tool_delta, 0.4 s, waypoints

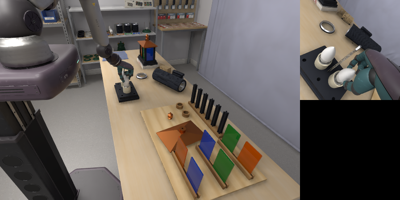R -141 456 887, 1 100 3, 76 -3 65, 16, tips 12 26 125, 18 69 125, 7 45 70, -10 42 61, -22 41 56. Base. Camera 578, 0 56 83, 100 -1 0

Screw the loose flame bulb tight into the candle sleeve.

R501500500500500500506t502496499i498504499m500500499r500500500l501500499 B500500500
